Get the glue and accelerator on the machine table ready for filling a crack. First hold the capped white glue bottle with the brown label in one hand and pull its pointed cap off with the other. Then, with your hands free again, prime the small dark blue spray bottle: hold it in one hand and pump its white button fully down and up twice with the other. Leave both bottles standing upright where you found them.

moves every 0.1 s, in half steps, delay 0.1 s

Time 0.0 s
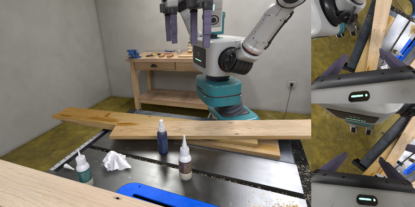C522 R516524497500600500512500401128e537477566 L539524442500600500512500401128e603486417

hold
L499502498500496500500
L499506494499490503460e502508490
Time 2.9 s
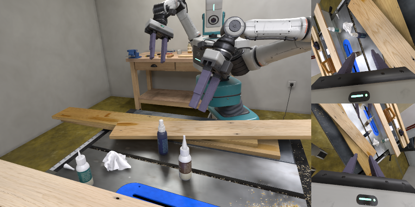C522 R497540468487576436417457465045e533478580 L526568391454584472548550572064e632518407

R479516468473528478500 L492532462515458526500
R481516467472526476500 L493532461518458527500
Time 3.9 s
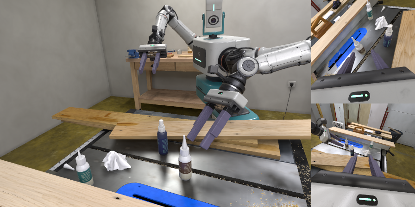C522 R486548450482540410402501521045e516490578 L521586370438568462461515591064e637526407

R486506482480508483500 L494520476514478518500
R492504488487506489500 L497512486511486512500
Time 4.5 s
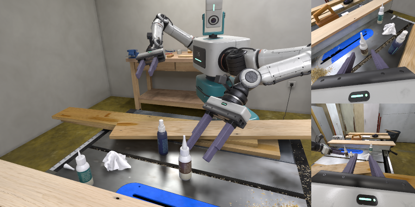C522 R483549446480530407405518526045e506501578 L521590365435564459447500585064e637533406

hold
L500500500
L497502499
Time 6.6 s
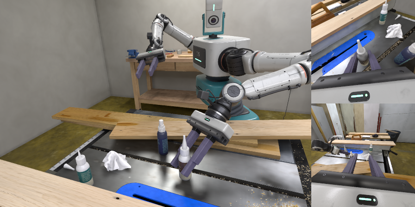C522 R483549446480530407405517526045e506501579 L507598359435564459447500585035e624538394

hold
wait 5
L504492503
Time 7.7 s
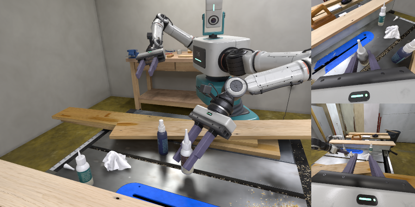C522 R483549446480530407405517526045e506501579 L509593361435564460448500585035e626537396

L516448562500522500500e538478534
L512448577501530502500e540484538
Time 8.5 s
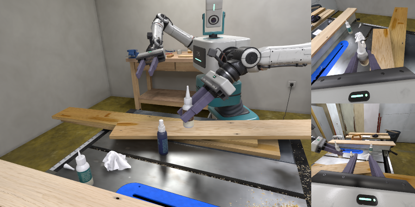C522 R483549446480530407405517526045e506501578 L513573395424565493492500600035e639534408

L434494572501530502500
R498500496 L420502568503528501500
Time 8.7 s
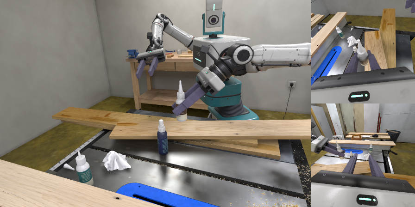C522 R483549446480530407405517526045e506501579 L507571404424565503504501600035e635535403

R497500490 L413504567501526502500
R497498481 L412506565500526500500
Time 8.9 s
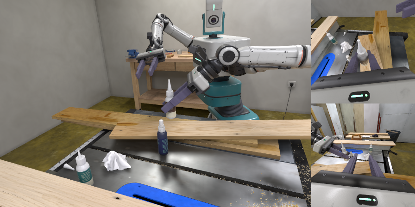C522 R483549446480530407405517526045e506501578 L498572411425565512515500599035e626535396

R496498475 L414506564500526500500
R494496471 L422504558501524502500
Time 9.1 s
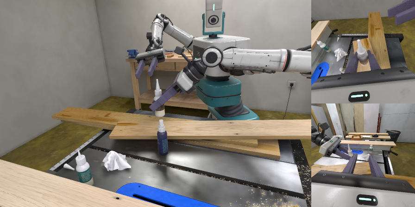C522 R482549443480530407405517526045e506501576 L488572419426565519525500597035e614537389

R494496471 L433504550499520503500
R496496479 L453502535499514503500
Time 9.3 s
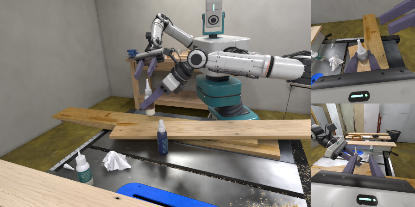C522 R481549439480530407405517526045e506502572 L478573426428564527535500594035e597543384

R498498487 L472500521500508500500
L489498510500504500500
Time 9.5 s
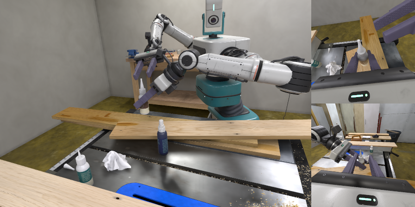C522 R481548438480530407405517526045e506502570 L475573429430565530539500592035e592544383

hold
L500500500
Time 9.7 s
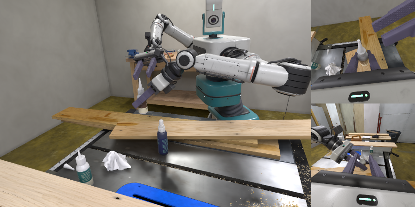C522 R481548438480530407405518526045e506502570 L475573429430564530539500592035e591545383

hold
hold
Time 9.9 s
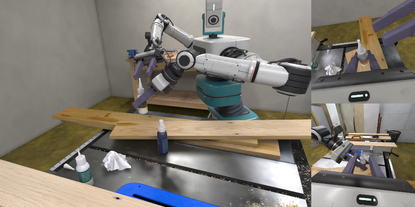C522 R481548438480530407405517526045e506502570 L475573429429564530539500592035e591545383

hold
R500502496
R498504487
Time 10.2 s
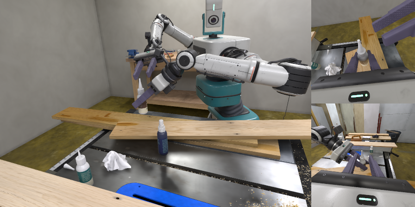C522 R481548438480530407405517526045e506502570 L475573429429564530539500592035e591545383

R498508479
R496510471
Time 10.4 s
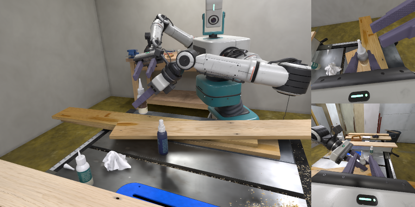C522 R481549436480530407405517526045e506502569 L475573429429564530539500592035e591545383

R494514462501500502500
R493516456
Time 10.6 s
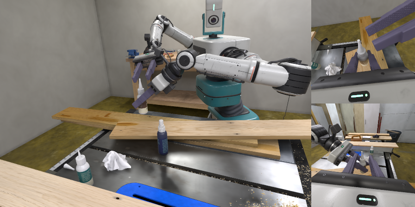C522 R480551431480530407405517526045e506504564 L475573429429564530539500592035e591545383

R495514460
R496510466
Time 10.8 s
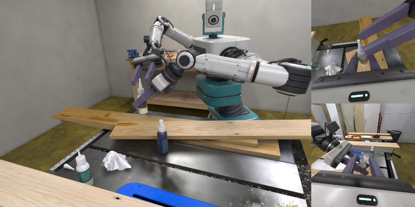C522 R480552427480531407405517526045e506506561 L475573429429564530539500592035e591545383

R497506477
R498506487
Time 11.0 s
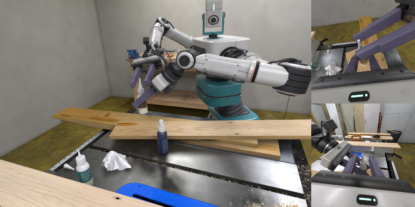C522 R479553424480530407405517526045e506507557 L475573429429564530539500592035e591545383

R499504494
R499500498
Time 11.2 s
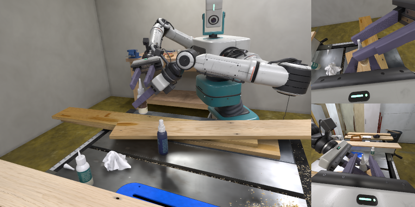C522 R479554423480531407405517526045e506508556 L475573429429564530539500592035e591545383

hold
R500500500500500500460
R500500500500500500460
R500500500500500500460
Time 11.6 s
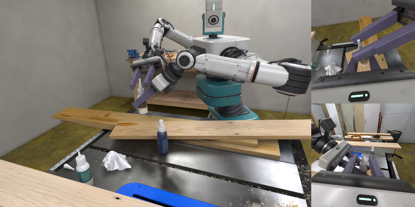C522 R479554423480530407405517526045e506508555 L475573429429564530539500592035e591545383

hold
hold
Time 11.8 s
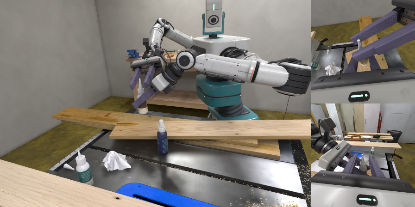C522 R479554423480530407405517526042e506508555 L475573429429564530539500592035e591545383

R500500500500500500469
hold
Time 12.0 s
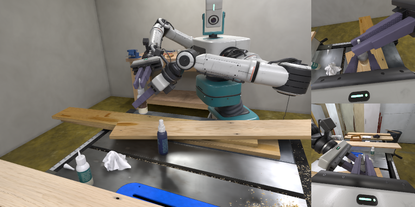C522 R479554423480530407405516526014e506508555 L475573429430565530539500592035e591545383

hold
hold
hold
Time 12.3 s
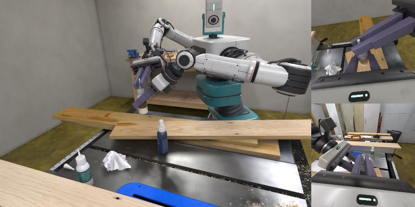C522 R479554423480530407405516526013e506508555 L475573429430565530539500592035e591545383

hold
L500498500501500502500
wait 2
R500494500
R500488500
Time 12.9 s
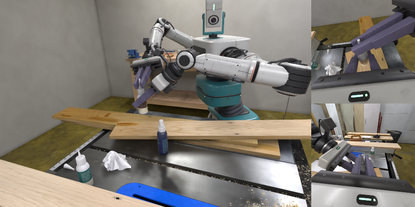C522 R479554423480530407405516526013e506508555 L475573429430565530539500592035e591545383

R503482501
R500480500 L500504500
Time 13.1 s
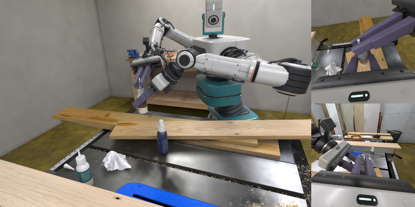C522 R479553423480531407405516526013e506507555 L475573429429564530539500592035e591545383

R500476500
R500472500
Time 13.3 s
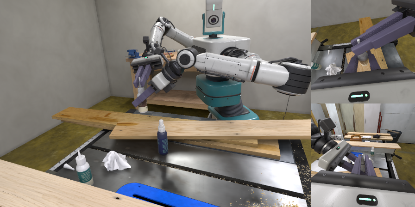C522 R479552423480531407405516526013e507506555 L475572429429564530539500592035e591544383

R500468500
R500466500
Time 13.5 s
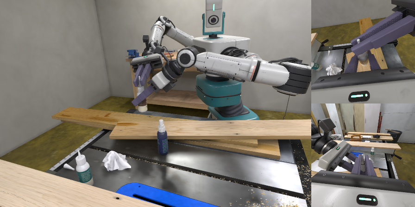C522 R479551423480532407405515526013e508505555 L475571429428563530539500592035e591544383

R500464500
R499480503
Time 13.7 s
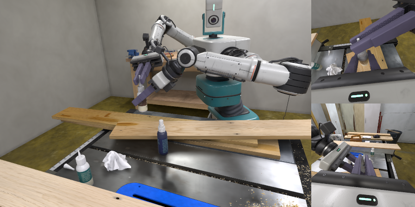C522 R479547423480531407405516526012e509503555 L475573429429564530539500592035e591545383

R500484500
R500484500
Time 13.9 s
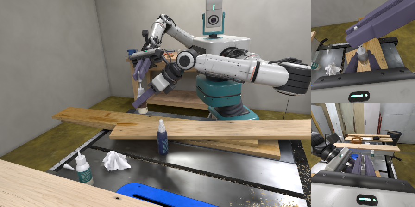C522 R479545423480530407405517526012e509503556 L475573429429564530539500592035e591545383

R501490502
hold
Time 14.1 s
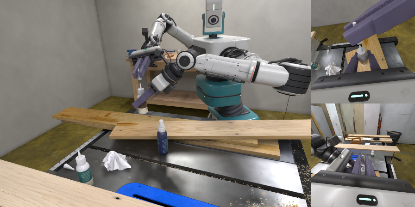C522 R479543423480530407405517526012e510502556 L475573429429564530539500592035e591545383

hold
hold
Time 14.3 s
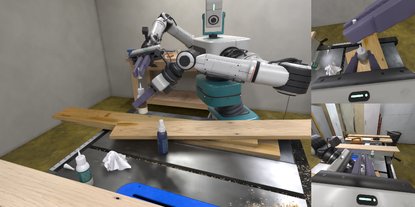C522 R479543423480530407405517526012e510502556 L475573429429564530539500592035e591545383

R500500504 L510500493500498500500
R503500514 L521498485500494500500
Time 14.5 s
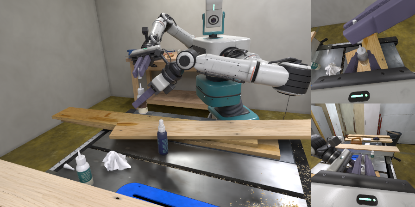C522 R479543423480530407405517526012e510502556 L475573429429564530539500592035e591545383

R507500526 L539496471500488500500
R512502537 L557496457500482500500e580474520
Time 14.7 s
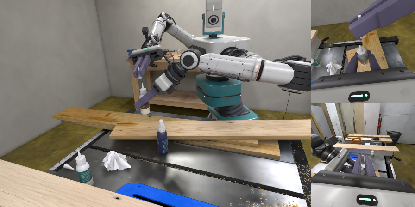C522 R480543426480530407405517526012e510501559 L479573425428564526534500594035e598542384

R514512545 L572496447499478498500e599472530
R514524549501498502500 L582494440499476498500e608472544
